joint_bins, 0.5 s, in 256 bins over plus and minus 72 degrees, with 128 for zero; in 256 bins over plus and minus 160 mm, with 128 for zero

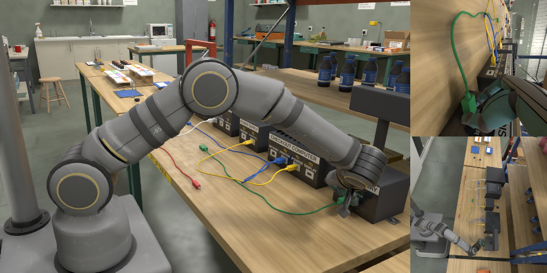R joints 20 47 -5 77 -112 -59 16, 621 -91 42, 64 -1 -77, 3 100 2, 9, tips 17 21 105, 14 49 106, 6 38 53. Torso joints 512. Base. Camera 24 -538 444, 41 84 -35, 90 -44 0

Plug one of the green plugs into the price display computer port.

129 134 127 117 123 119 128 0 127 128 128 128 128 128 128 128 128 128 128 128 128
